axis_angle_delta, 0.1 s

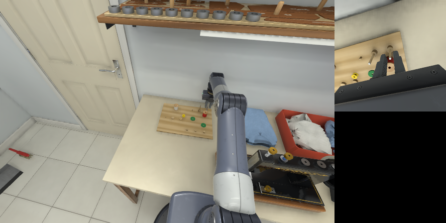R 733 23 73, 0 0 -100, 4 -100 0, 18. Base. Camera 20 169 766, 65 13 -75, 20 -98 0

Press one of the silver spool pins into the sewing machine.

position: 0.0 0.0 -1.6; rotation: 0.16 -0.98 -0.09 0.2
